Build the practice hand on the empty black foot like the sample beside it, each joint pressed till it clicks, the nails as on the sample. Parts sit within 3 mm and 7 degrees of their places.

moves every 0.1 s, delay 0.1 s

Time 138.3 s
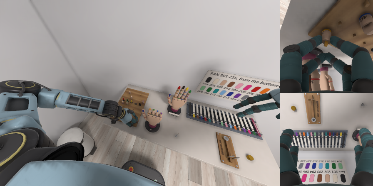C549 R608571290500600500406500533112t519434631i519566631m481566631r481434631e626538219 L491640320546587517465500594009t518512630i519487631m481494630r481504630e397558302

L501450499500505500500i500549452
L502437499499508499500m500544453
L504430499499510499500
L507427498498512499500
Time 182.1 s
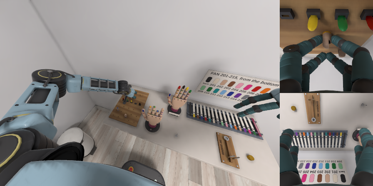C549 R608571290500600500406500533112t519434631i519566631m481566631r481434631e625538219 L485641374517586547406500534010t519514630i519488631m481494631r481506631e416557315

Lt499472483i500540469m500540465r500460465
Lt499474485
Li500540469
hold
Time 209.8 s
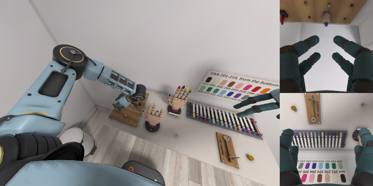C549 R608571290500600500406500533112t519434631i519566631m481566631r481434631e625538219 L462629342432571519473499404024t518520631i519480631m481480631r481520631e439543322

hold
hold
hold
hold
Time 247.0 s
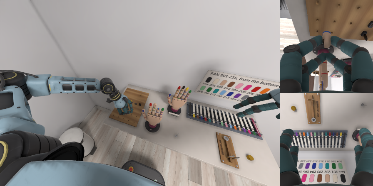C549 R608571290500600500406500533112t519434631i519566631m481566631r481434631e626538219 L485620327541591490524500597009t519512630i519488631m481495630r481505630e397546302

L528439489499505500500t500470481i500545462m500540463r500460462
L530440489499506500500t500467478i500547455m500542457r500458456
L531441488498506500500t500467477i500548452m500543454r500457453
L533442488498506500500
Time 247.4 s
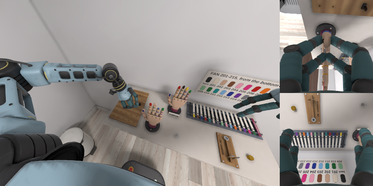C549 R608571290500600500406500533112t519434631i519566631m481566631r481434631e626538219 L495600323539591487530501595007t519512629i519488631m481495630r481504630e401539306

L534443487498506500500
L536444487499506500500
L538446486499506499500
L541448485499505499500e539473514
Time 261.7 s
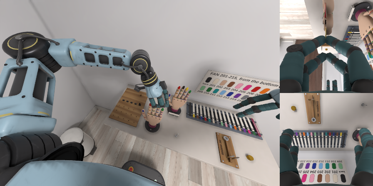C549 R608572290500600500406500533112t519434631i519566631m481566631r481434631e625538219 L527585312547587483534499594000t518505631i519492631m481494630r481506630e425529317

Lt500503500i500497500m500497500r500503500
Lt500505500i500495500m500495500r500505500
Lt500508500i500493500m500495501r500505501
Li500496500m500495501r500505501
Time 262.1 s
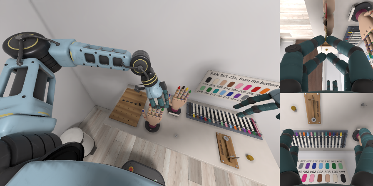C549 R608572290500600500406500533112t519434631i519566631m481566631r481434631e625538219 L527585312547587483535500594005t518509631i519488631m481490630r481510630e425529317

Lt500503500i500499500
L499498500t500501500
L499489500e501494498
L497480502r500501500
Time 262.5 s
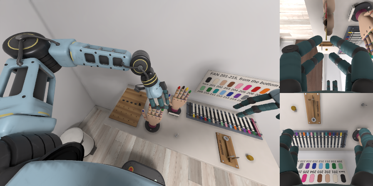C549 R608572290500600500406500533112t519434631i519566631m481566631r481434631e625538219 L527584312547587483534500594012t518514631i519486631m481487631r481513631e425528317

L490477513
L481483526500499500500m500499500r500501500
L474504538
L471526543
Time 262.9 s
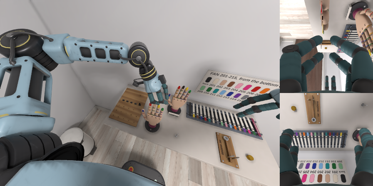C549 R608571290500600500406500533112t519434631i519566631m481566631r481434631e625538219 L524579317547587483534499594012t518514631i519486631m481486631r481514631e421528315

L471543543
L472551541
L473554538
L474555537
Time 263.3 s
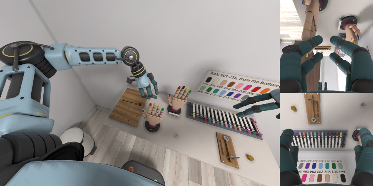C549 R608571290500600500406500533112t519434631i519566631m481566631r481434631e626538219 L514594333547586483534500594012t518514631i519486631m481486631r481514631e416537315

L475556536e500522503
L476557535
L477558533
L479556531
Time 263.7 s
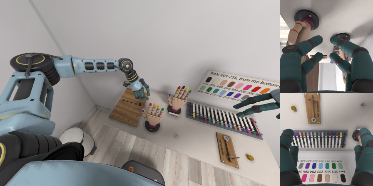C549 R608571290500600500406500533112t519434631i519566631m481566631r481434631e626538219 L507611344547586483534500594012t518514631i519486631m481486631r481514631e416545316

L484549525
L489539519
L493525511
L497512504
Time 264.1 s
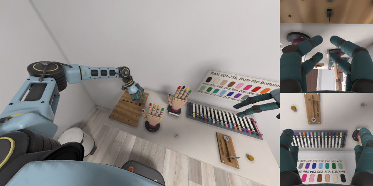C549 R608571290500600500406500533112t519434631i519566631m481566631r481434631e626538219 L502627352547587483534500594012t518514631i519486631m481486631r481514631e419552317

hold
hold
hold
hold
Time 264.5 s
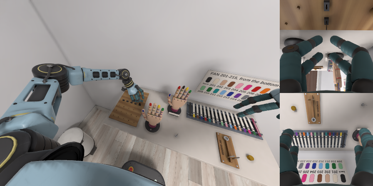C549 R608571290500600500406500533112t519434631i519566631m481566631r481434631e626538219 L501629353547587484534500594012t518514631i519486631m481486631r481514631e419553317

L501506499
L504513498499499500500
L505519498
L506520497
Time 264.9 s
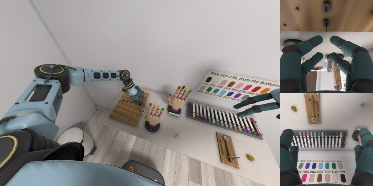C549 R608571290500600500406500533112t519434631i519566631m481566631r481434631e626538219 L502632353547587483533500594012t518514631i519486631m481486631r481514631e421554318

L504517498
L504513498
L502508498
hold
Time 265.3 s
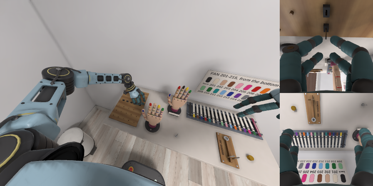C549 R608571290500600500406500533112t519434631i519566631m481566631r481434631e625538219 L504637352547587483533501594012t518514631i519486631m481486631r481514631e423557319

hold
Lt500494500i500505500m500505500r500495500
hold
Lt500494500i500505500r500495500
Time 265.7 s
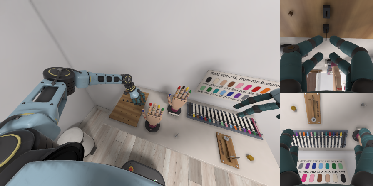C549 R608571290500600500406500533112t519434631i519566631m481566631r481434631e625538219 L504638352547587483533501594004t518509631i519489631m481489631r481511631e423557319

Lt500494500i500505500m500505500r500495500
Li500505500m500505500r500495500
Lt500499500i500501500m500505500r500495500
Lt500496498i500505497m500503498r500497498
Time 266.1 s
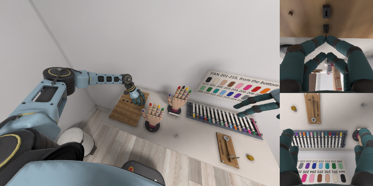C549 R608571290500600500406500533112t519434631i519566631m481566631r481434631e625538219 L504638352547587483533501594000t518507632i519491632m481493631r481507631e423557319

Lt500492496i500511494m500509495r500491495
Lt500489494i500517491m500514492r500486492
hold
Lt500489495m500514493r500486493
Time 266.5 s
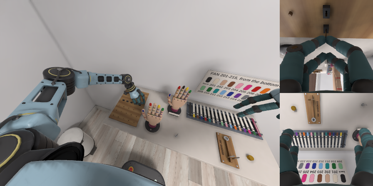C549 R608571290500600500406500533112t519434631i519566631m481566631r481434631e625538219 L504638352547587483533501594000t518505631i519492631m481494630r481506630e423557319

L499494499t500490495
L499485499
L500469497
L503453492
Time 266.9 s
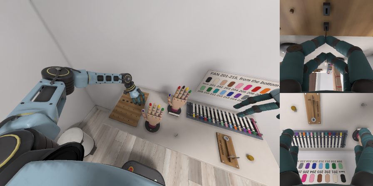C549 R608571290500600500406500533112t519434631i519566631m481566631r481434631e625538219 L504633352547587483533500594000t518505631i519492631m481494630r481505630e422555318

Re500500501 L506441485e488470497
L509436479
L512435473500501500500
L514437468
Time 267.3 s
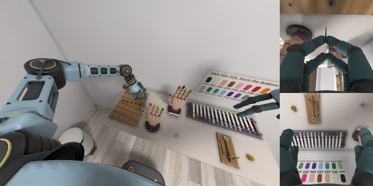C549 R608571290500600500406500533112t519434631i519566631m481566631r481434631e626538219 L507611345547587484533500594000t518505631i519492631m481494630r481505630e418545317

L516439464
L517442461
L518444458
L519446456e505475497
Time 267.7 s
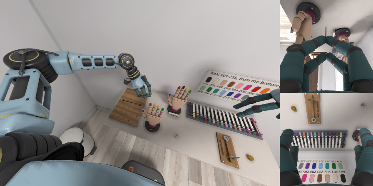C549 R608571290500600500406500533112t519434631i519566631m481566631r481434631e626538219 L513592333547587484533499594000t518505631i519492631m481494630r481505630e416537315

L521449454499501499500e507474497
L522454453
L520466456
L516483463499501500500
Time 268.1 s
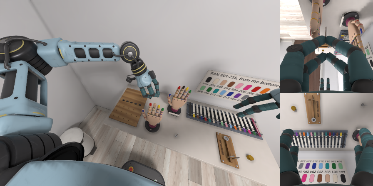C549 R608571290500600500406500533112t519434631i519566631m481566631r481434631e625538219 L520578319547587484533499594000t518505631i519492631m481494630r481505630e418529314

L510496474
L505502486
hold
hold
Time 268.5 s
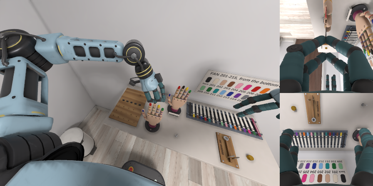C549 R608571290500600500406500533112t519434631i519566631m481566631r481434631e625538219 L522578314547587483534500594000t518505631i519492631m481494630r481505630e420527314

hold
hold
L498501499499501500500
L498503499498501501500
L499506500
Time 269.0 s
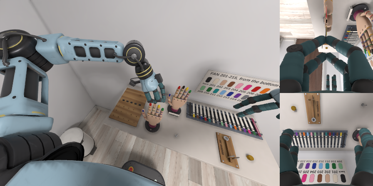C549 R608571290500600500406500533112t519434631i519566631m481566631r481434631e625538219 L522578314547587481535502594000t518505631i519492631m481494630r481505630e420527314

L499509500
L499510500
L499509500
L499507500
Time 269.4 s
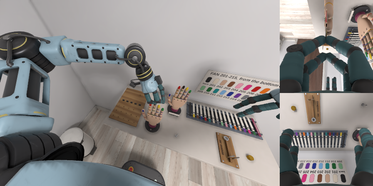C549 R608571290500600500406500533112t519434631i519566631m481566631r481434631e625538219 L522582314546587481535502594000t518505631i519492631m481494630r481505630e421528315

L499506499
L499504499
hold
hold
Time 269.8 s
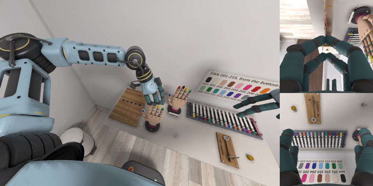C549 R608571290500600500406500533112t519434631i519566631m481566631r481434631e625538219 L522583314546587481535502594000t518505631i519492631m481494630r481505630e421529315

hold
Lt500493497i500513494m500510495r500490495
Lt500498499i500504498m500504498r500496498
Lt500501500i500499500m500499500r500501500
Lt500503500i500497500m500497500r500503500
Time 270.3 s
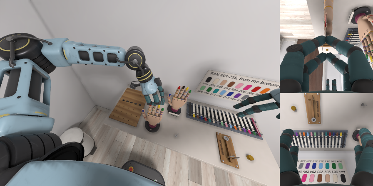C549 R608571290500600500406500533112t519434631i519566631m481566631r481434631e625538219 L522583314546587481535502594000t518506631i519491631m481493630r481506630e421529315

Lt500505500i500495500m500495500r500505500
Lt500508500i500493500m500495500r500505500
Lt500506500i500496500m500495501r500505501
Lt500503500i500499500
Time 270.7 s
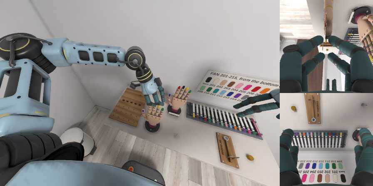C549 R608571290500600500406500533112t519434631i519566631m481566631r481434631e625538219 L522583314546587481535502594012t518513631i519485631m481488631r481512631e421529315

L499498499
L499488499
L498476498501498501500m500499500r500501500
L489471490502489506500
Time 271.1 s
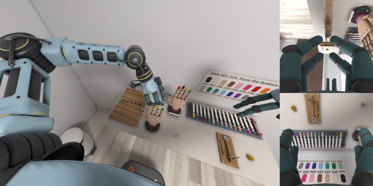C549 R608571290500600500406500533112t519434631i519566631m481566631r481434631e625538219 L522580314546587481534502594012t518514631i519486631m481487631r481513631e421528315

L482472483503480510500
L482481483503481510500e494488493
Le498511504
Le502532513
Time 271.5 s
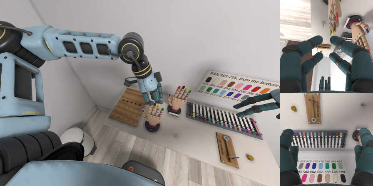C549 R608571290500600500406500533112t519434631i519566631m481566631r481434631e626538220 L517573310540591492516501599012t518514631i519486631m481486631r481514631e419524313

Le505542516
Le507545515
Le509545513
L499500498e511546511
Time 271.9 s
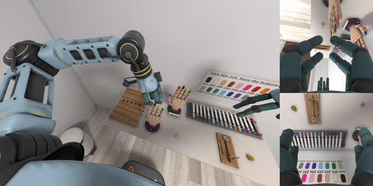C549 R608572290500600500406500533112t519434631i519566631m481566631r481434631e625538219 L517573310539592492515502599012t518514631i519486631m481486631r481514631e420538317

Re500500500 Le514547509
L497502497500496501500t500508500i500492500m500492500r500509500e514541506
L491507491500486506500t500520500i500480500m500480500r500521500e512525504
L485513485501475510500t500531500i500469500m500469500r500531500
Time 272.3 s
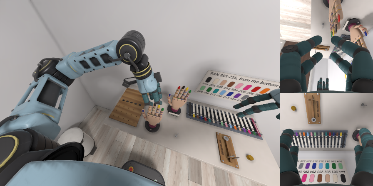C549 R608572290500600500406500533112t519434631i519566631m481566631r481434631e625538219 L516574308537593495507502600036t518527631i519475631m481475632r481526632e425551319

L483520483501467512500t500536500i500463500m500463500r500537500
L484525484500463511500t500531499i500467499m500467499r500532499
L486530488499462507500i500478499
L489533491500461503500t500508499i500489499m500489499
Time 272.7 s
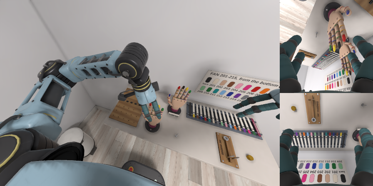C549 R608572290500600500406500533112t519434631i519566631m481566631r481434631e625538219 L510583304525596508466501594107t518562631i519439631m481440631r481560631e426551320

L490535493501461499500
L493535494503461496500
L496537497506462494500
L502537500508465493500e516542498
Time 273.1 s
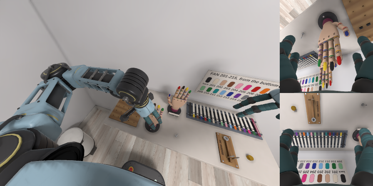C549 R608572290500600500406500533112t519434631i519566631m481566631r481434631e625538219 L509594303522595521432500573110t518563631i519437631m481437631r481562631e427555320

L508532504508471493500e523566491
L510525506507478494500e524572485
L507514506504486496500e516550486
hold
